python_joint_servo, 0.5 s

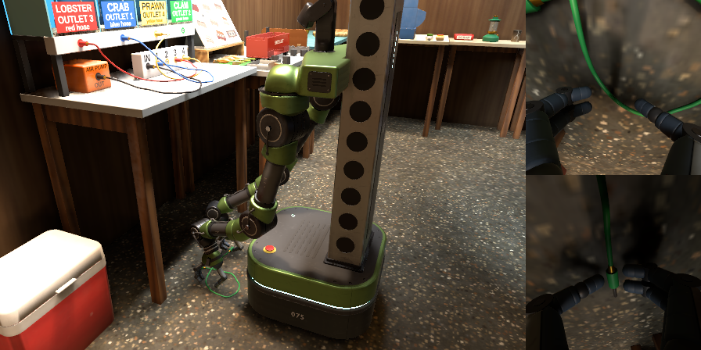R joints -20 21 40 5 -95 28, 450 -113 10, 9 -22 -97, 99 -8 11, 22, tips 0 -20 130, 12 20 130, -12 19 131. L joints -17 9 60 0 -104 21, 416 150 24, 11 20 -97, -99 3 -10, 55, tips 0 37 134, 12 -36 136, -12 -35 136. Torso joints 33. Base. Camera -285 1239 1108, 35 -84 -42, -92 -39 1
right.servo_j([-0.344, 0.359, 0.696, 0.084, -1.667, 0.493])
right.gripper.move(0.022)
right.move_thumb(0.000, -0.020, 0.130)
right.move_index(0.012, 0.020, 0.130)
right.move_middle(-0.012, 0.019, 0.131)
left.servo_j([-0.301, 0.154, 1.039, -0.001, -1.813, 0.359])
left.gripper.move(0.055)
left.move_thumb(0.000, 0.037, 0.134)
left.move_index(0.012, -0.036, 0.136)
left.move_middle(-0.012, -0.035, 0.136)
torso.move(0.033)
base.move(0.000, 0.000, 0.000)

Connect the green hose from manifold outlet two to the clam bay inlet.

right.servo_j([-0.345, 0.402, 0.581, 0.085, -1.595, 0.487])
right.gripper.move(0.024)
right.move_thumb(0.000, -0.021, 0.130)
right.move_index(0.012, 0.019, 0.130)
left.gripper.move(0.056)
left.move_middle(-0.012, -0.036, 0.136)
